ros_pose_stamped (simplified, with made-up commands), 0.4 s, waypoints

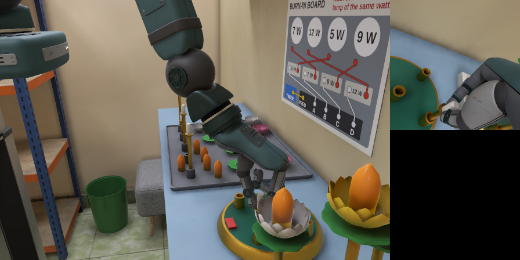R 528 -342 905, 0 -1 -100, 79 -61 1, 1, tips 15 36 124, 16 57 125, 7 45 62. Base. Camera 371 -736 1193, 12 92 -36, 99 -15 -3
pose: {position: {x: 0.5275, y: -0.3425, z: 0.9048}, orientation: {x: 0.897, y: 0.443, z: 0.000, w: 0.003}}
gripper: {position: 0.0005}
thumb: {thumb_x: 0.0150, thumb_y: 0.0357, thumb_z: 0.1243}
index: {index_x: 0.0159, index_y: 0.0574, index_z: 0.1254}
middle: {middle_x: 0.0066, middle_y: 0.0450, middle_z: 0.0625}
base: {forward: 0.0000, left: 0.0000, turn_left: 0.000}

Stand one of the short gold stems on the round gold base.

pose: {position: {x: 0.5276, y: -0.3424, z: 0.9149}, orientation: {x: 0.897, y: 0.443, z: 0.000, w: 0.002}}
gripper: {position: 0.0120}
thumb: {thumb_x: 0.0148, thumb_y: 0.0255, thumb_z: 0.1246}
index: {index_x: 0.0147, index_y: 0.0676, index_z: 0.1257}
middle: {middle_x: 0.0066, middle_y: 0.0450, middle_z: 0.0645}
